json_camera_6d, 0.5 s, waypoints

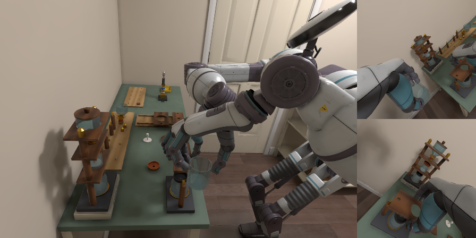R 14 129 789, -8 87 49, -99 -3 -10, 67, tips 21 14 153, 34 102 155, 9 102 154. L 50 102 492, -8 88 48, 98 16 -13, 47, tips 21 -23 153, 34 -90 155, 10 -91 155. Base. Camera 679, 8 -87 -49
{"right": {"position": [0.014, 0.129, 0.789], "rotation": [0.070, 0.499, -0.863, -0.994, -0.035, -0.101], "gripper": 0.067, "thumb": [0.021, 0.014, 0.153], "index": [0.034, 0.102, 0.155], "middle": [0.009, 0.102, 0.154]}, "left": {"position": [0.050, 0.102, 0.492], "rotation": [0.188, -0.456, 0.870, 0.979, 0.159, -0.128], "gripper": 0.047, "thumb": [0.021, -0.023, 0.153], "index": [0.034, -0.090, 0.155], "middle": [0.010, -0.091, 0.155]}, "base": [0.000, 0.000, 0.000]}

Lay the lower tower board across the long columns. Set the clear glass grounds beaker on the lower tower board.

{"right": {"position": [0.019, 0.146, 0.779], "rotation": [0.066, 0.496, -0.866, -0.995, -0.030, -0.093], "gripper": 0.053, "thumb": [0.022, 0.026, 0.152], "index": [0.033, 0.096, 0.155], "middle": [0.009, 0.096, 0.153]}, "left": {"position": [0.050, 0.100, 0.493], "rotation": [0.194, -0.457, 0.868, 0.978, 0.161, -0.134], "gripper": 0.032, "thumb": [0.023, -0.036, 0.151], "index": [0.033, -0.083, 0.154], "middle": [0.010, -0.085, 0.153]}, "base": [0.000, 0.000, 0.000]}
